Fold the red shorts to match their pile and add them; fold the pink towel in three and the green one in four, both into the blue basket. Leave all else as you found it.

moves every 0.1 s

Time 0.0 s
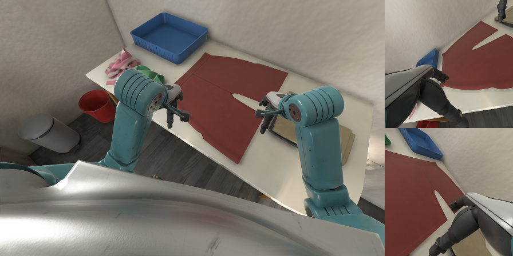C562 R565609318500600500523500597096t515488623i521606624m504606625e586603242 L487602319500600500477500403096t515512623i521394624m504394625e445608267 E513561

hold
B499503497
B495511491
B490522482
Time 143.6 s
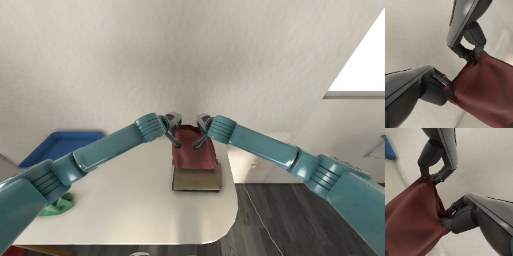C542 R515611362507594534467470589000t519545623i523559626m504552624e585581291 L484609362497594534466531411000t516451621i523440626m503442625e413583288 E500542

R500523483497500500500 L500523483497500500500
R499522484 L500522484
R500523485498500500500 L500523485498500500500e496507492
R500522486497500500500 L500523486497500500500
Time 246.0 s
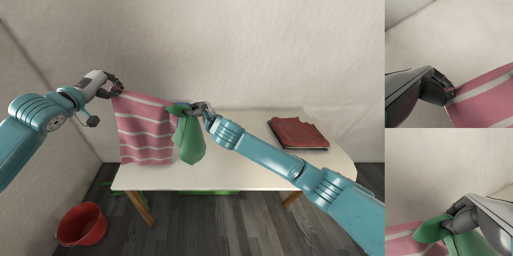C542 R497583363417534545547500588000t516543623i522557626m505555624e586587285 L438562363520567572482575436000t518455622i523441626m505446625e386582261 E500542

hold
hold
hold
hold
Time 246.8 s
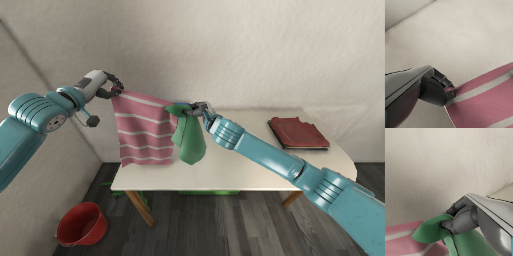C542 R497583363417534545547500588000t516543623i522557626m505555624e586587285 L438562363520567572482575436000t518455622i523441626m505446625e386582261 E500542

hold
hold
hold
hold
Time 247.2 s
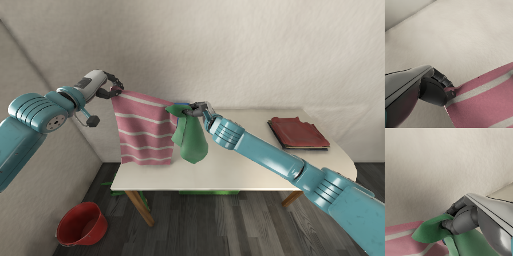C542 R497583363417534545547500588000t516543623i522557626m505555624e586587285 L438562363520567572482575436000t518455622i523441626m505446625e386582261 E500542

hold
hold
hold
hold
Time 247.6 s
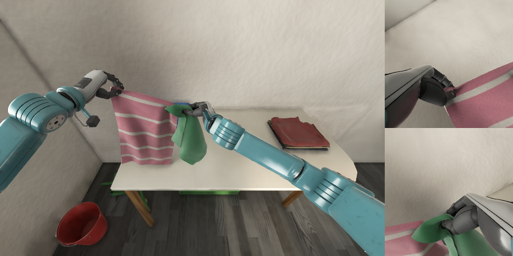C542 R497583363417534545547500588000t516543623i522557626m505555624e586587285 L438562363520567572482575436000t518455622i523441626m505446625e386582261 E500542

hold
hold
hold
hold
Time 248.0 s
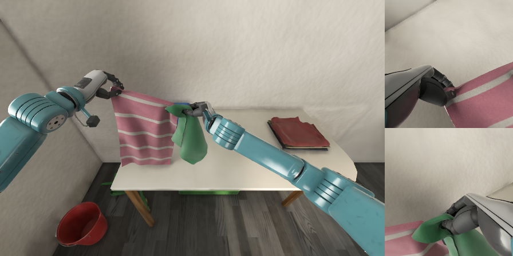C542 R497583363417534545547500588000t516543623i522557626m505555624e586587285 L438562363520567572482575436000t518455622i523441626m505446625e386582261 E500542

hold
hold
hold
R512500500
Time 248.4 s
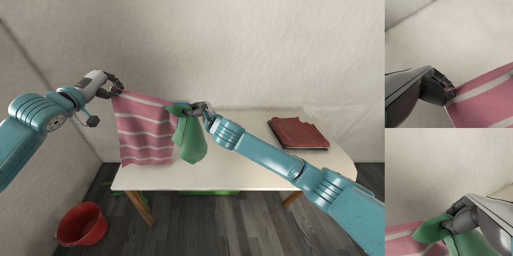C542 R497583363417534545547500588000t516543623i522557626m505555624e586587285 L438562363520567572482575436000t518455622i523441626m505446625e386582261 E500542

R523500500
R519500499
hold
R504501501 L496499500500499501500
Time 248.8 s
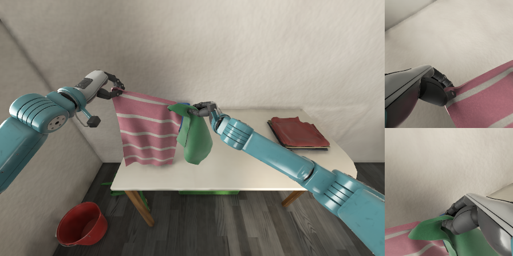C542 R502582363417534544547500588000t516543623i522557626m505555624e590587283 L439562363521567572482575436000t518455622i523441626m505446625e386583262 E500542

hold
hold
hold
hold
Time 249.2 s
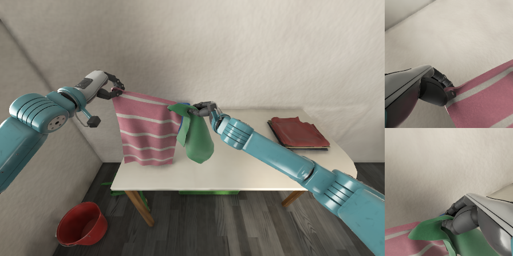C542 R503582363417534544547500588000t516543623i522557626m505555624e590587283 L439562363520567571482574435000t518455622i523441626m505447625e386583262 E500542

hold
L497498501
hold
hold
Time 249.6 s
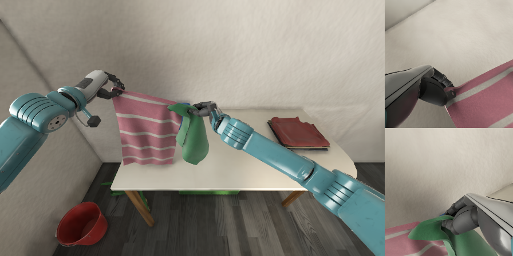C542 R503582363417534544547500588000t516543623i522557626m505555624e590587283 L439562363520567571482574435000t518455622i523441626m505447625e386582262 E500542

L497499500
hold
hold
hold
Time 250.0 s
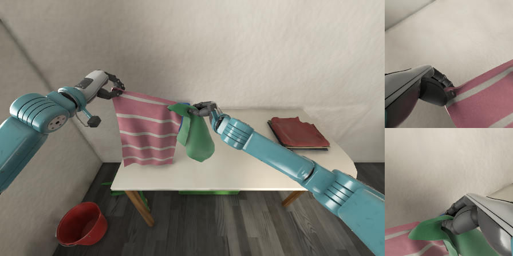C542 R503582363417534544547500588000t516543623i522557626m505555624e590587283 L439562363520567571482574435000t518455622i523441626m505447625e386583262 E500542

hold
hold
hold
hold
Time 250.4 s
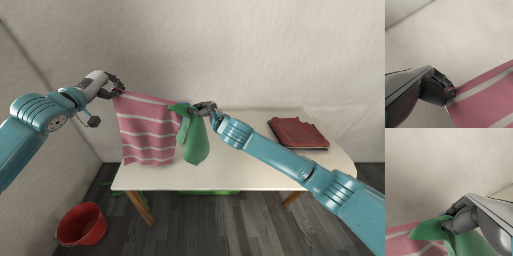C542 R503582363417534544547500588000t516543623i522557626m505555624e590587283 L439562363520567571482574435000t518455622i523441626m505447625e386583262 E500542

hold
hold
hold
hold
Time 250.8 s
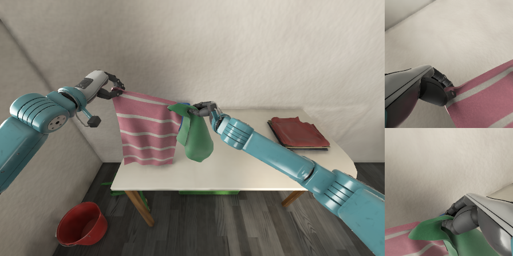C542 R503582363417534544547500588000t516543623i522557626m505555624e590587283 L439562363520567571482574435000t518455622i523441626m505447625e386583262 E500542

hold
hold
hold
hold
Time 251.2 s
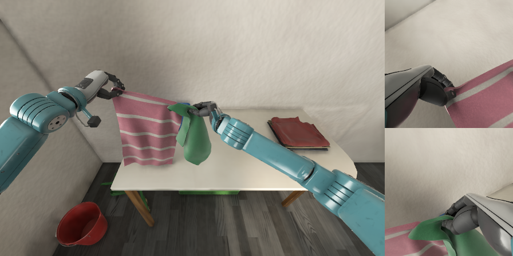C542 R503582363417534544547500588000t516543623i522557626m505555624e590587283 L439562363520567571482574435000t518455622i523441626m505447625e386583262 E500542

hold
hold
hold
hold
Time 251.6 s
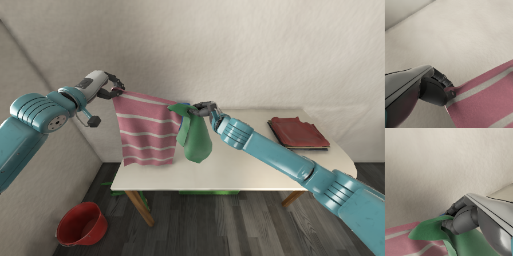C542 R503582363417534544547500588000t516543623i522557626m505555624e590587283 L439562363520567571482574435000t518455622i523441626m505447625e386583262 E500542

hold
hold
hold
hold
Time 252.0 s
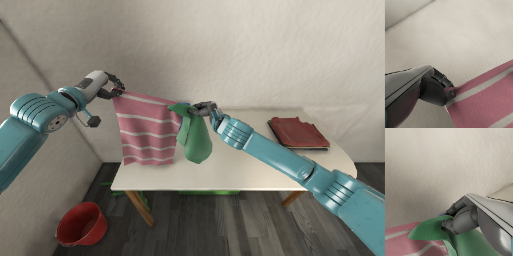C542 R503582363417534544547500588000t516543623i522557626m505555624e590587283 L439562363520567571482574435000t518455622i523441626m505446625e386583262 E500542

hold
hold
hold
hold
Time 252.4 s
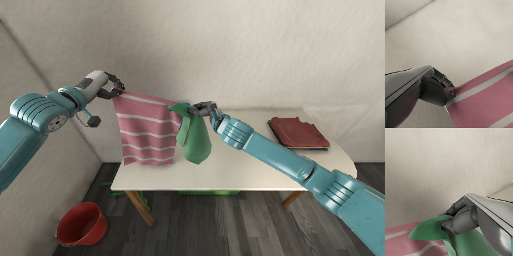C542 R503582363417534544547500588000t516543623i522557626m505555624e590587283 L439562363520567571482574435000t518455622i523441626m505446625e386583262 E500542

hold
hold
hold
hold
